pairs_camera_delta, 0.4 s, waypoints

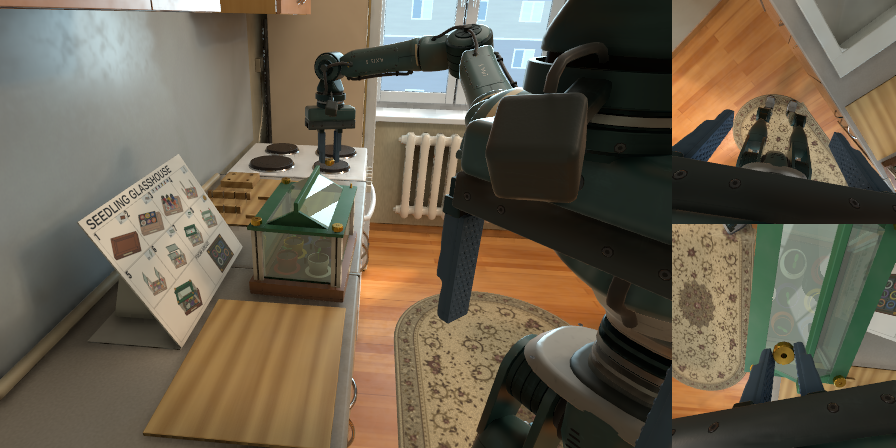R -16 -162 1078, -3 91 42, -96 9 -25, 24. L 112 71 245, -2 90 43, -58 -36 73, 110. Base. Camera 596, 2 -90 -42

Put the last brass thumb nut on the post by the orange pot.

R: position x=+48 y=-4 z=+93 rotation rx=+0.9 ry=-9.4 rz=-4.3 grip=-23 | L: position x=+0 y=+0 z=+0
